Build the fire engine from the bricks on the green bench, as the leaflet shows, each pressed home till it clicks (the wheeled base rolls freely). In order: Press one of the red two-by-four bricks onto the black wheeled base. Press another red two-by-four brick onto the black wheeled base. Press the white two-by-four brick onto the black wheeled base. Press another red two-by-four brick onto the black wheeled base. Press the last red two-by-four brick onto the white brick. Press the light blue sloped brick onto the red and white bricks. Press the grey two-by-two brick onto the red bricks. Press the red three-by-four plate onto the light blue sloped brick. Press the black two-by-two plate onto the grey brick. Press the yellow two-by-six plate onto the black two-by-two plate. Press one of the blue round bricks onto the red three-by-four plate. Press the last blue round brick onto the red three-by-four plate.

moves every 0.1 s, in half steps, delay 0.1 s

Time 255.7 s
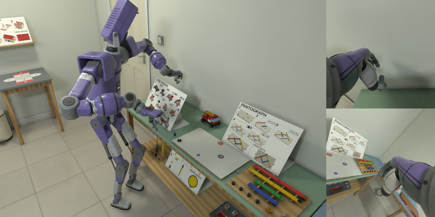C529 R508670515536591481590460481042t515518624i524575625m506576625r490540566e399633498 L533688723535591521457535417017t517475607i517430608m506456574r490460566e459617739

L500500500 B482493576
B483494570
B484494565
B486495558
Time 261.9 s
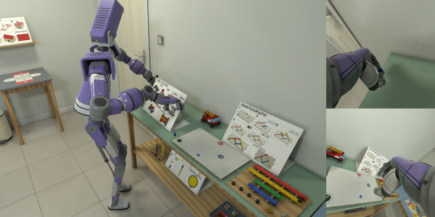C529 R526670551541591495591460514042t515518624i524575625m506576625r490540566e430633497 L491721757528596498492500400004t518467606i518442608m506455563r490458556e412635740

L539410497525502496500
L536406492530506497500
L536410487531508499500e517488502
L538422486528508501500
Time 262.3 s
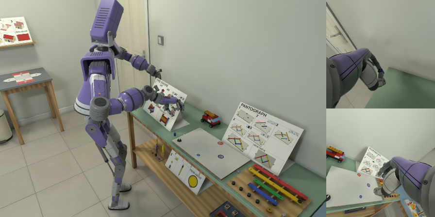C529 R526670551541591495591460514042t515518624i524575625m506576625r490540566e430633496 L500701756531594514490518402004t518467606i518442608m506455563r490458556e415632740

L538438486520506503500
L532456488512504501500
L525470491509504500500
L513488495
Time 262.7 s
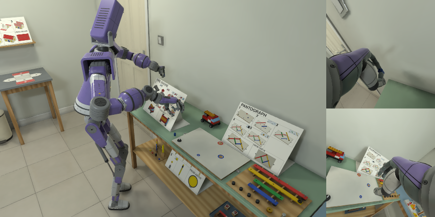C529 R526670551541591495591460514042t515518624i524575625m506576625r490540566e430633496 L506690754531592525486530406004t518467606i518442608m506455563r490458556e418632739

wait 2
L500500500
hold
B501499500
B502496500
